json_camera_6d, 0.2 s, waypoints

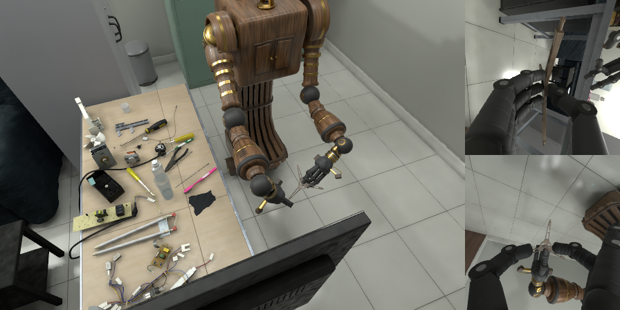R 200 178 1136, 44 32 84, -71 -44 54, 26, tips 0 -23 129, 23 97 134, 0 21 131, -23 102 129. L 334 122 1265, -70 70 11, -49 -36 -80, 1, tips 0 13 144, 23 -4 145, 0 -6 146, -23 -4 145. Camera 1731, -4 -62 -78
{"right": {"position": [0.200, 0.178, 1.136], "rotation": [-0.544, 0.839, -0.030, -0.713, -0.443, 0.543], "gripper": 0.026, "thumb": [0.000, -0.023, 0.129], "index": [0.023, 0.097, 0.134], "middle": [0.000, 0.021, 0.131], "ring": [-0.023, 0.102, 0.129]}, "left": {"position": [0.334, 0.122, 1.265], "rotation": [0.520, 0.611, -0.596, -0.485, -0.363, -0.795], "gripper": 0.001, "thumb": [0.000, 0.013, 0.144], "index": [0.023, -0.004, 0.145], "middle": [0.000, -0.006, 0.146], "ring": [-0.023, -0.004, 0.145]}}

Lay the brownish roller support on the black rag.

{"right": {"position": [0.227, 0.178, 1.183], "rotation": [-0.568, 0.820, 0.072, -0.656, -0.504, 0.562], "gripper": 0.026, "thumb": [0.000, -0.023, 0.129], "index": [0.023, 0.102, 0.129], "middle": [0.000, 0.021, 0.131], "ring": [-0.023, 0.102, 0.130]}, "left": {"position": [0.334, 0.122, 1.264], "rotation": [0.520, 0.611, -0.597, -0.486, -0.363, -0.795], "gripper": 0.000, "thumb": [0.000, -0.006, 0.135], "index": [0.023, 0.005, 0.140], "middle": [0.000, 0.006, 0.140], "ring": [-0.023, 0.005, 0.140]}}
